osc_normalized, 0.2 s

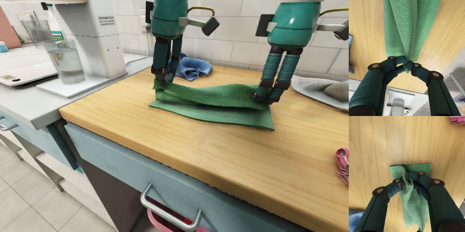R 513 -12 927, 3 0 -100, -100 -5 -3, 1, tips 0 -6 147, 12 11 148, -12 12 148. L 462 193 940, 3 18 -98, -99 -15 -6, 0, tips 0 5 144, 12 -10 145, -12 -9 146. Base. Head 25 35. Camera 188 38 1060, 74 35 -57, 42 -91 0

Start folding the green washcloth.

[0.057, -0.002, 0.077, 0.001, -0.031, -0.011, 1.00, 0.000, 0.000, 0.000, 0.000, 0.000, 0.000, 0.000, 0.000, 0.000, 0.097, -0.008, 0.132, -0.009, -0.029, -0.022, 1.00, 0.000, 0.000, 0.000, 0.000, 0.000, 0.000, 0.000, 0.000, 0.000, 0.000, 0.000, 0.000, 0.000, 0.000]
